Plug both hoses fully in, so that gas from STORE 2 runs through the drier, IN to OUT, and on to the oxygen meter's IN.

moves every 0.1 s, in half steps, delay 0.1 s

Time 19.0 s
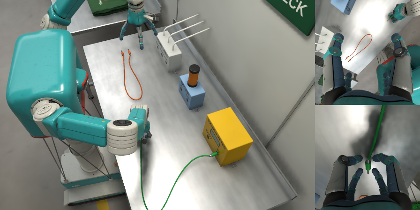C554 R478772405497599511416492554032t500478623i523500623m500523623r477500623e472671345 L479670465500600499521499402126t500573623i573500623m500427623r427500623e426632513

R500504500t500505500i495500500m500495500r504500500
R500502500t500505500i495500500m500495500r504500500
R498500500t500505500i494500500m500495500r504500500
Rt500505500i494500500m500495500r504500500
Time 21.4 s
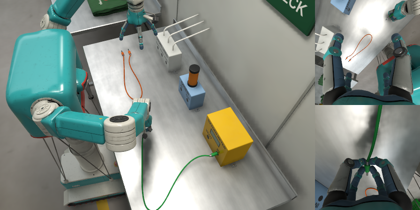C554 R482762410498599513423490563014t500487623i512500623m500515623r484500623e471666346 L479670465500600499521499402126t500573623i573500623m500427623r427500623e426632513

R540480547508564497500e509486537
R540486545508566497500e509490541
R540490545508566495500
R542492547508566493500
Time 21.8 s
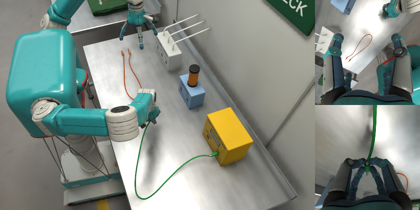C554 R492758422508598518465486593014t500487623i512500623m500515623r484500623e473663357 L479670465500600499521499402126t500573623i573500623m500427623r427500623e426632513

R544496549508566493500
R548500550508564493500e511502565
R556504554508562493500e512508575
R561508558506558494500
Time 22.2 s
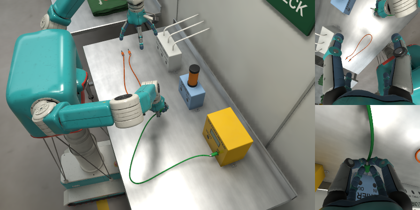C554 R503758432520597516511482598014t500487623i512500623m500515623r484500623e475664370 L479670465500600499521499402126t500573623i573500623m500427623r427500623e426632513

R562512555504542494500
R562514547502524496500
R551514534500512498500
R536510521500504500500
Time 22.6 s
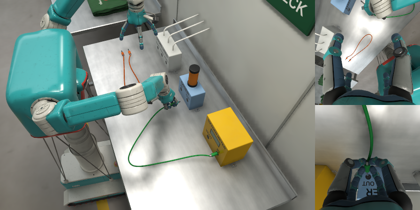C554 R516761443526596511535480591014t500487623i512500623m500515623r484500623e477670381 L479670465500600499521499402126t500573623i573500623m500427623r427500623e426632513

R519502511
hold
hold
hold
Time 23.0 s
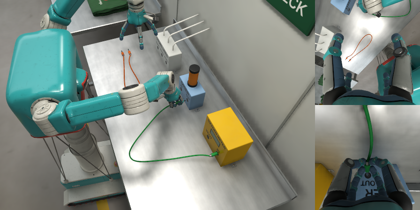C554 R521762446526596511537480591014t500487623i512500623m500515623r484500623e478674384 L479670465500600499521499402126t500573623i573500623m500427623r427500623e426632513

hold
R498500500
R500502502502502498500
R500504504
R500502504500502498500
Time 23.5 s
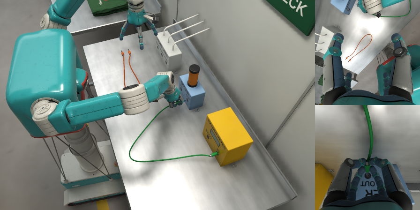C554 R521763446527596511537479590014t500487623i512500623m500515623r484500623e478675385 L479670465500600499521499402126t500573623i573500623m500427623r427500623e426632513

R502500504
R506498504
R508496503
R508496501
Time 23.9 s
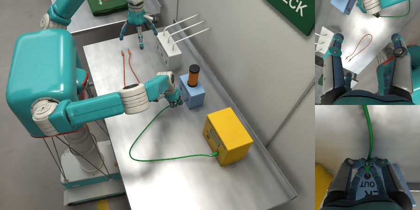C554 R522764447528595511538479590014t500487623i512500623m500515623r484500623e478676386 L479670465500600499521499402126t500573623i573500623m500427623r427500623e426632513

R506498504
R508498503
R508496503
R508496503
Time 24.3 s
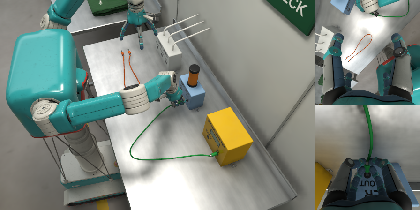C554 R524764447528595511538479590014t500487623i512500623m500515623r484500623e479677387 L479670465500600499521499402126t500573623i573500623m500427623r427500623e426632513

hold
hold
hold
R506496502t500517490i476500484m500475484r524500486
R512496503t500528479i463500467m500462467r537500470
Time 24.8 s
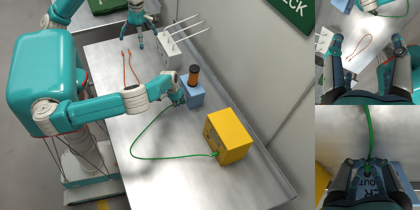C554 R526764448528595511538479590014t500487623i512500623m500515623r484500623e479678387 L479670465500600499521499402126t500573623i573500623m500427623r427500623e426632513

R514496505t500533471i458500454m500457455r542500458
R519496507m500457454r542500457
R518498505
R518496505
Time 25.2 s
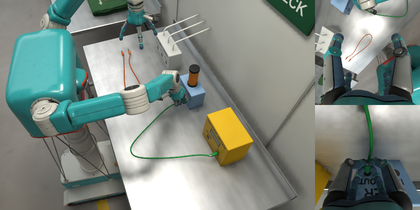C554 R528764449528596510538479590012t500489622i510500622m500514623r485500622e479680388 L479670465500600499521499402126t500573623i573500623m500427623r427500623e426632513

R521494506502500496500i460500456m500457455e499504510
R525494508504500494500e499500512
R525494508503500492500
R521494506505500490500
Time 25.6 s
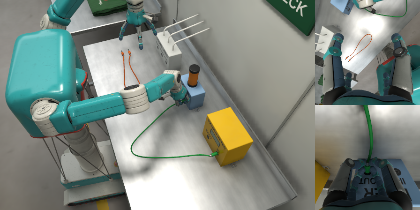C554 R530764449529595511538478590012t500489622i510500622m500514623r485500622e478681390 L479670465500600499521499402126t500573623i573500623m500427623r427500623e426632513

R518492505
R521492506
hold
hold
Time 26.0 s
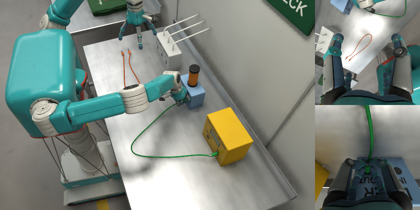C554 R531764450531594512537476590012t500489622i510500622m500514623r485500622e478681390 L478670465501600499521499402126t500573623i573500623m500427623r427500623e426632513

R512494503
R502496502
R498496500
R496496498
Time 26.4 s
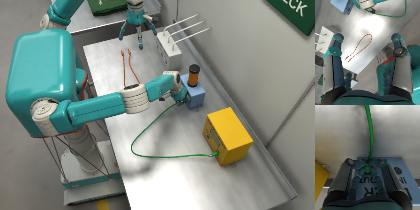C554 R530764450532594513537476590012t500489622i510500622m500514623r485500622e478680389 L479670465500600499521499402126t500573623i573500623m500427623r427500623e426632513

R494496498
hold
hold
R496496498t500528477i463500462m500460461r539500463 L493510513t500492500i491500500m500509500r509500500
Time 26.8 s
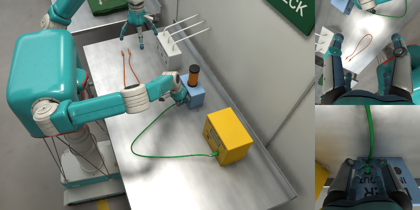C554 R530764450533594513536475590011t500490621i510500622m500514623r485500622e478679389 L479670465500600499521499402126t500573623i573500623m500427623r427500623e426632513

R498496498t500513490i479500483m500475482r524500483 L488526527500502500500t500488500i488500500m500512500r512500500
Rt500493500i505500499m500501498r500500498 L483542545500504502500t500489500i489500500m500511500r511500500
R496492498t500485502i515500502m500511501r490500501 L480556558500506502500t500491499i490500499m500510499r510500499
R489482491t500484502i517500502m500513501r488500501 L477568568502510502500t500494500i489500500m500511500r511500500
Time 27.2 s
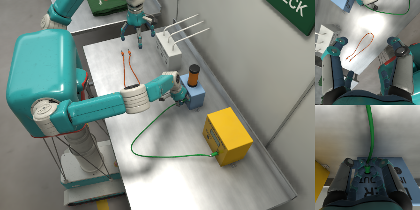C554 R530764450533594513536475590014t500488621i511500621m500515622r484500622e479680389 L477676471500600499519499402111t500562623i562500624m500438624r438500623e426632521

R479466482i516500502m500513501r488500502 L474572574502514502500t500495500i489500500m500511500r511500500
R467452464t500496500i507500500m500506500r495500500 L472574576502516504500t500495500i488500500m500512500r512500500e484518573
R460444447i501500500m500501500r499500500 L472576576504518504500t500494500i488500500m500512500r512500500
R453438433t500502500i498500500m500498500r501500500e481426431 L474574574504520504500t500492500i488500500m500512500r512500500
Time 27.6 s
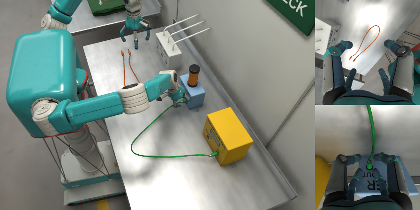C554 R526758445533594513537475590042t500473623i528500623m500527623r473500623e478672383 L473692487498600501510501401092t500555623i550500623m500450623r450500623e423636538

R448436424498500502500r501500500e474428424 L474574576504522506500t500491500i488500500m500512500r512500500
R446438418498500504500e468436416 L474574578504522506500t500491500i488500500m500512500r512500500
R445440414498500504500 L474576576504524504500t500492500i488500500m500512500r512500500
R445444412498500504500 L476574574504524504500t500489500i489500500m500511500r511500500
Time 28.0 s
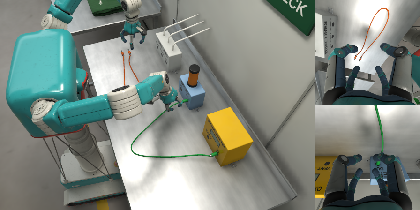C554 R516745430532594513537475590038t500474623i526500623m500526623r474500623e472657367 L467709504495600505494504400068t500545623i536500623m500464623r464500623e419642551

R445446412496500504500 L476574576506524504500t500488500i494500500m500506500r506500500
R445448410496500504500 L474576576506522504500t500488500i496500500m500504500r504500500e479532544
R445450410498500504500 L474574574506522504500t500496499i493500498m500507498r507500498e479530540
R445452408498500504500 L475574572506522502500t500485494i476500489m500524489r524500489e479534540
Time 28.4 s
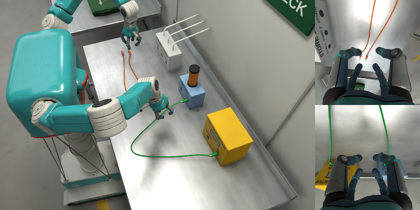C554 R504734410529595511537478590038t500475623i526500623m500526623r474500623e462649346 L462726521494599510476508403046t500532623i527500623m500473623r473500623e415650562

R445456408 L476578574504522502500t500497499i496500499m500504499r504500499e479538538
R450464420498500502500 L476578574504520502500t500486495i484500492m500516492r516500492
R457470431498500502500 L475576572504518502500t500503503i513500505m500487505r487500505
R468478446 L479570564504512502500
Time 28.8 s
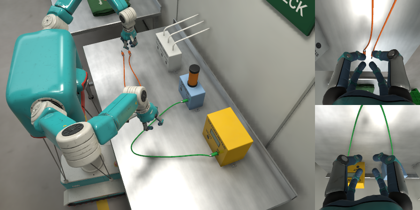C554 R492725392527595511538478590038t500475623i526500623m500526623r474500623e446649325 L457744537494599514461511409024t500523621i514500619m500486619r486500619e411658571

R477486464 L482560554502508500500
R489492481 L487546539
L492530525
L497514512
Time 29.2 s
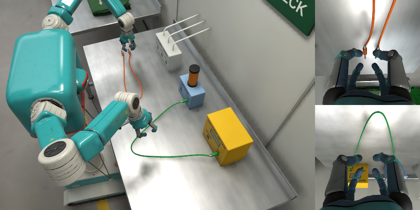C554 R487722383527596511537479590038t500475623i526500623m500526623r474500623e438653316 L453758550495599516455512412037t500526623i525500623m500475623r475500623e407666576

hold
hold
R498498500
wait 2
L498496498
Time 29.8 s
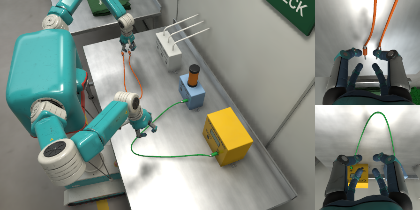C554 R487722383527596511538479590038t500475623i526500623m500526623r474500623e438653317 L453760551495598516455512412038t500526623i525500623m500475623r475500623e407666576

hold
hold
L498496500
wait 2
L502510502502500500500
L504524504e519508492
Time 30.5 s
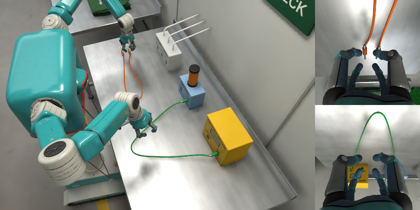C554 R487722383527596511538479590038t500475623i526500623m500526623r474500623e438653317 L453759550495598516455512412038t500526623i525500623m500475623r475500623e407666576

L504530506
L504528506500500502500
L502530504
L502528502502500500500
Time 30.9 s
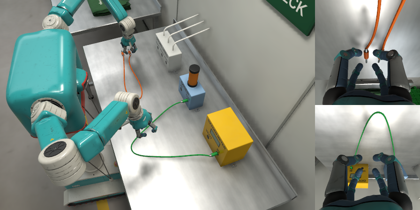C554 R487722383527596511538479590038t500475623i526500623m500526623r474500623e438653317 L454765551494598517455513412038t500526623i525500623m500475623r475500623e410669575

L500522500
L498516500t500496500i496500500m500504500r504500500
L498510500t500495500i495500500m500505500r505500500
L500506500t500495500
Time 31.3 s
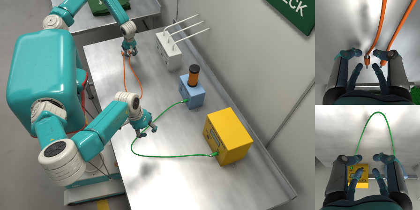C554 R487722383527596511538479590038t500475623i526500623m500526623r474500623e438653317 L455771552494598518455513412035t500524623i524500623m500476623r476500623e413672575

L500504500t500495500i495500500m500505500r505500500
L498504500t500495500i495500500m500505500r505500500
L498502500t500495500i495500500m500505500r505500500
L498502498t500495500i495500500m500505500r505500500
